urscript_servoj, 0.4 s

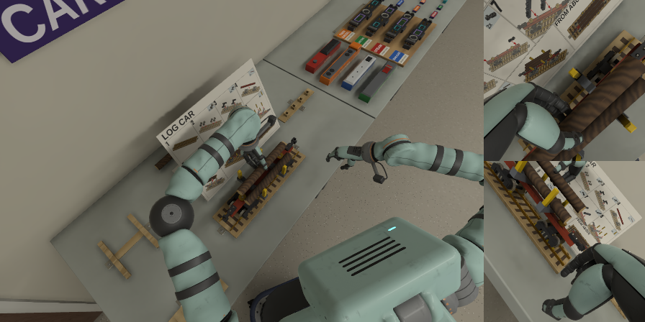R joints 50 97 -39 127 99 -41 20, 475 -251 930, 12 11 -99, 74 65 17, 25, tips 13 13 104, 12 66 106, 6 36 62. L joints 115 37 -85 71 150 -108 122, 527 1 990, -61 -34 -72, -62 -36 70, 21, tips 14 -22 105, 20 -55 106, 6 -55 105. Torso joints 174. Base. Camera 175 164 1711, 48 -14 -87, -35 -94 -4
servoj([0.8656, 1.6966, -0.6805, 2.2192, 1.7234, -0.7173, 0.3436]) # right
rq_move(176) # right
set_thumb([0.013, 0.013, 0.104]) # right
set_index([0.012, 0.066, 0.106]) # right
set_middle([0.006, 0.036, 0.062]) # right
servoj([2.0057, 0.6424, -1.4857, 1.2424, 2.6096, -1.8853, 2.1213]) # left
rq_move(189) # left
set_thumb([0.014, -0.022, 0.105]) # left
set_index([0.020, -0.055, 0.106]) # left
set_middle([0.006, -0.055, 0.105]) # left
set_torso([0.174])
set_base([0.000, 0.000, 0.0000])

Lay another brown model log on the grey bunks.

rq_move(175) # right
set_thumb([0.012, 0.013, 0.104]) # right
set_index([0.012, 0.066, 0.105]) # right
servoj([1.9497, 0.6355, -1.4891, 1.2710, 2.5342, -1.8192, 2.1030]) # left
rq_move(235) # left
set_thumb([0.016, -0.041, 0.099]) # left
set_index([0.018, -0.044, 0.103]) # left
set_middle([0.005, -0.047, 0.102]) # left
set_base([0.000, 0.000, -0.0003])
